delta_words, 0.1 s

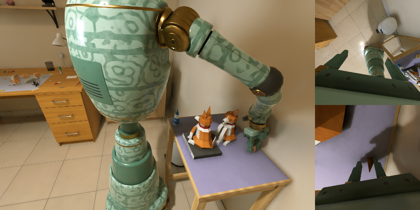R 513 586 534, 8 97 -23, 94 0 33, 34. L -73 241 1144, 0 100 0, 81 0 -58, 110. Base. Camera 606, 1 53 85, 100 -3 0

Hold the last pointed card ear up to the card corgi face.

R right 0 tipaway 0 close 14 L right 0 B500500500
